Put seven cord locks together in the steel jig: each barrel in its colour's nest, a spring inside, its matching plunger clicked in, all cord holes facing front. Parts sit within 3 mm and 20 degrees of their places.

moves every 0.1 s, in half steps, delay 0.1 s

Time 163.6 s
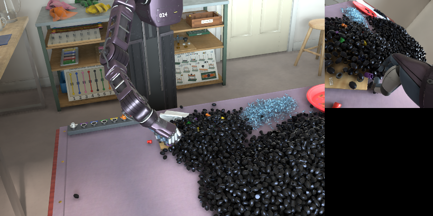C530 R491674498504598517598500478010t514524590i515555591m505537562r492534555l482533550e444616553

hold
hold
hold
hold
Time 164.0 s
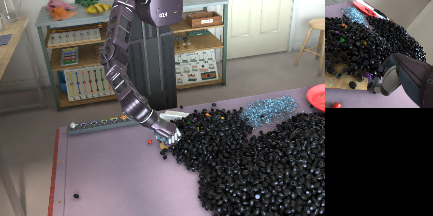C530 R491674498504598517598500478010t514524590i515555591m505537562r492534555l482533550e444616553

hold
hold
hold
hold
hold
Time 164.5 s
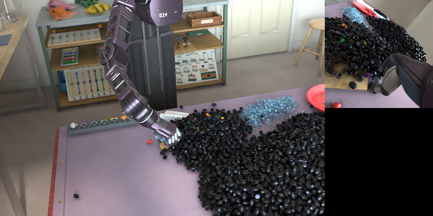C530 R491674498504598517598500478010t514524590i515555591m505537562r492534555l482533550e444616553

hold
hold
hold
hold
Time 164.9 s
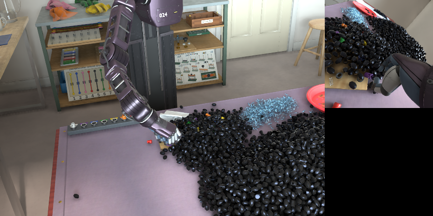C530 R491674498504598517598500478010t514524590i515555591m505537562r492534555l482533550e444616553

hold
hold
hold
hold
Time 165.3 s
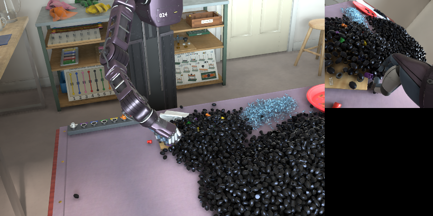C530 R491674498504598517598500478010t514524590i515555591m505537562r492534555l482533550e444616553

hold
hold
R500500504
R501506509500504500500
R501512513500508500500
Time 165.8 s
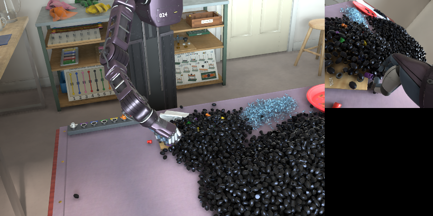C530 R491675498504598517598500478010t514524590i515555591m505537562r492534555l482533550e444616554

R502516516500510500500
R502518516499508502500
R502514512
R499510506500502500500
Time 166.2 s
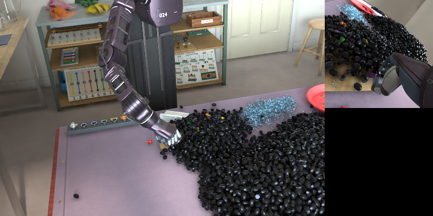C530 R491678501504598517596501472010t514524590i515555591m505537562r492534555l482533550e441619556

R501508503
R501508503
R501508503i500500501
R501508503
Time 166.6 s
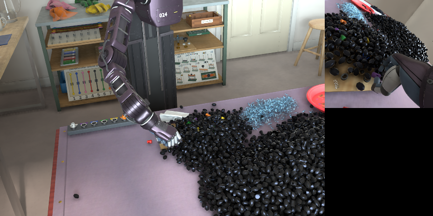C530 R491680501505598517596500472010t514524590i515555591m505537562r492534555l482533550e442620557

R501506503
hold
hold
hold
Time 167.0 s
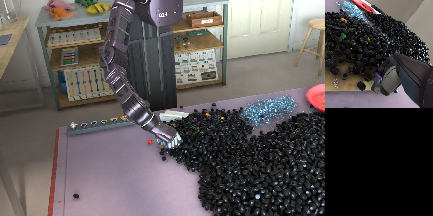C530 R491681501505598517596500472010t514524590i515555592m505537562r492534555l482533550e442620557

hold
hold
hold
hold
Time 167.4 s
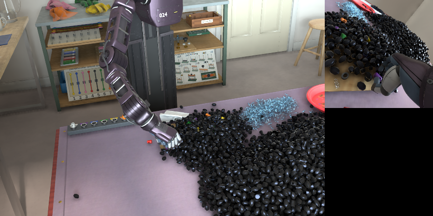C530 R491681501505598517596500472010t514524590i515555592m505537562r492534555l482533550e442620557

Ri499499500
hold
hold
hold
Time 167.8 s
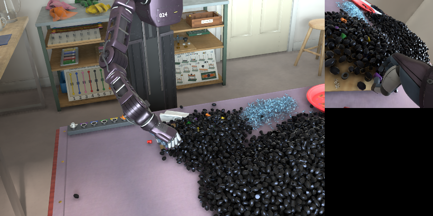C530 R491681501505598517596500472010t514524590i514555592m505537562r492534555l482533550e442620557

hold
hold
Ri499500499
hold
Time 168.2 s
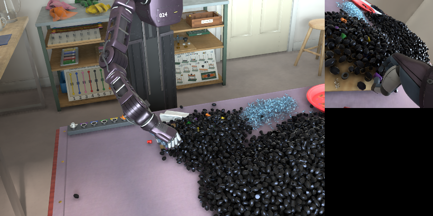C530 R491681501505598517596500472010t514524590i514554592m505537562r492534555l482533550e442620557

Ri499501500
hold
hold
hold
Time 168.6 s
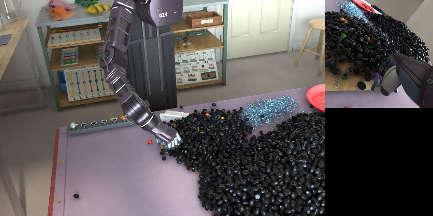C530 R491681501505598517596500472010t514524590i515555591m505537562r492534555l482533550e442620557

hold
hold
hold
Ri499500501
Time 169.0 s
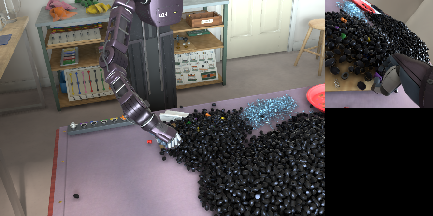C530 R491681501505598517596500472010t514524590i514555591m505537562r492534555l482533550e442620557

hold
hold
hold
hold
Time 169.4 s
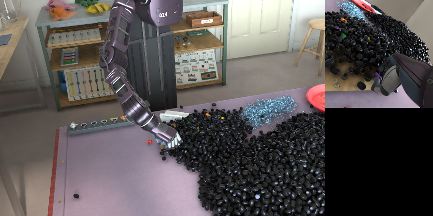C530 R491681501505598517596500472010t514524590i514555592m505537562r492534555l482533550e442620557

hold
hold
hold
hold
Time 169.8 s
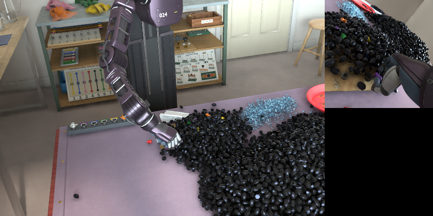C530 R491681501505598517596500472010t514524590i514555592m505537562r492534555l482533550e442620557

hold
hold
hold
hold
hold
